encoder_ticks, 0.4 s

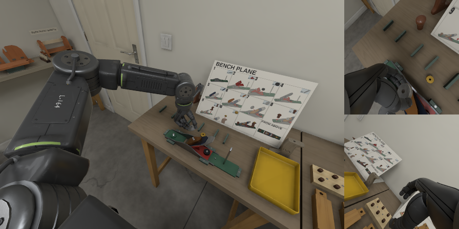R joints 133 116 -120 129 77 -47 7, 431 -399 1041, 41 9 -91, 89 19 42, 52, tips 11 7 104, 18 72 105, 3 72 105, -8 31 50, -17 32 45. L joints 108 44 -115 103 98 -71 135, 510 148 950, -6 -63 -77, -18 -76 63, 29, tips 13 -18 104, 20 -59 105, 5 -60 105, -8 -35 47, -18 -35 43. Torso joints 697. Base. Camera 127 38 1374, 66 35 -67, 47 -88 0
3565,3363,683,3516,2919,1513,2124,52,11,7,104,18,72,105,3,72,105,-8,31,50,-17,32,45,3271,2545,738,3215,3168,1244,3580,29,13,-18,104,20,-59,105,5,-60,105,-8,-35,47,-18,-35,43,697,0,0,2048

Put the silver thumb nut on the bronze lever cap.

3565,3364,682,3517,2917,1514,2124,52,11,7,104,18,72,105,3,72,105,-8,31,50,-16,31,46,3264,2537,696,3184,3307,1250,3624,14,16,-35,100,19,-50,103,5,-51,103,-8,-36,46,-18,-35,43,698,0,0,2048
